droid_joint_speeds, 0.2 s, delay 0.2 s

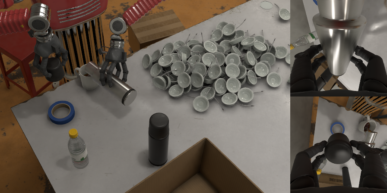R joints 114 58 -93 119 106 -98 -49, 421 -258 305, -1 0 -100, -34 94 0, 56, tips 19 -36 146, 18 36 146, -18 36 146, -18 -36 146. L joints 107 21 -122 121 -143 46 -119, 483 -45 138, 49 -45 -75, -22 77 -60, 65, tips 19 40 146, 18 -41 146, -18 -41 146, -18 40 146. Torso joints 404. Camera 1494 -514 1402, -54 33 -78, 54 84 -1

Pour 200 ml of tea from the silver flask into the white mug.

[0.00, 0.00, 0.00, 0.00, 0.00, 0.00, 0.00, 0.67, 0.000, 0.000, 0.000, 0.000, 0.000, 0.000, 0.000, 0.000, 0.000, 0.000, 0.000, 0.000, 0.00, 0.00, 0.00, 0.00, 0.00, 0.00, 0.00, 0.60, 0.000, 0.000, 0.000, 0.000, 0.000, 0.000, 0.000, 0.000, 0.000, 0.000, 0.000, 0.000, 0.000]
